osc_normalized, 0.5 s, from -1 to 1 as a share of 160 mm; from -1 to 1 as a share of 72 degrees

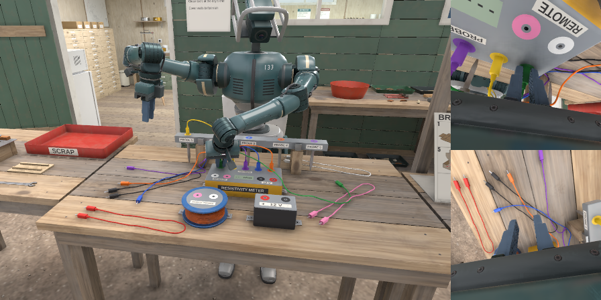R 469 -335 256, -2 -17 -99, -100 6 1, 26. L 435 -92 79, -56 -15 -82, 26 -97 0, 12. Base. Camera 1358 61 539, -91 -13 -40, -15 99 0

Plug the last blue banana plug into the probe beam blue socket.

[0.000, 0.000, 0.000, 0.000, 0.000, 0.000, 0.53, 0.000, 0.000, 0.000, 0.000, 0.000, 0.000, 0.53, 0.000, 0.000, 0.000]
